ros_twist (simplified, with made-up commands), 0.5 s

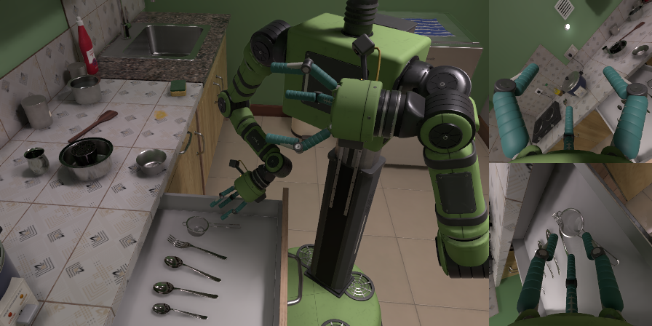R 268 -238 94, 60 -48 -64, -79 -48 -39, 45. L 432 69 649, 34 -94 -7, -90 -31 -30, 102. Camera 832 365 924, -58 -52 -62, -66 75 0

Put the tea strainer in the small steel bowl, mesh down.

right_twist: {linear: {x: 0.014, y: -0.012, z: -0.105}, angular: {x: 0.00, y: 0.00, z: -0.04}}
right_gripper: {position: 0.042}
left_twist: {linear: {x: 0.000, y: 0.000, z: 0.000}, angular: {x: 0.00, y: 0.00, z: 0.00}}
left_gripper: {position: 0.102}
